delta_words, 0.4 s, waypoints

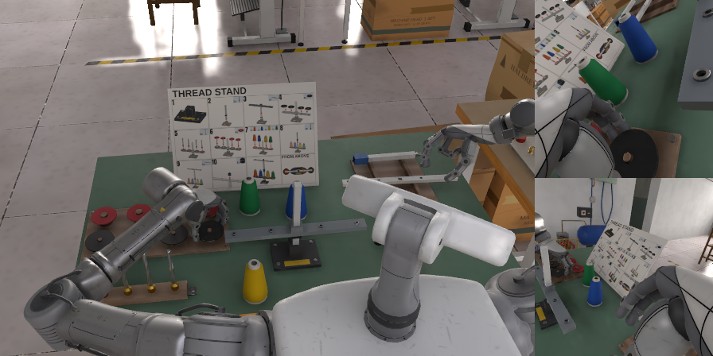R 389 785 975, -43 88 -22, -66 -14 74, 44, tips 14 21 134, 26 81 135, 7 81 136, -11 43 71. L -159 992 991, 0 100 0, -62 0 -78, 70, tips 11 -7 134, 26 -94 135, 6 -94 135, -11 -43 72. Base. Camera 1028, -1 64 77, 100 1 0

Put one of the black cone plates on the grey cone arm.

R tipaway 0 open 1t500499500r500501499 L right 5 up 19 close 15t500493501i500504500m500504500r500500495 B500499500
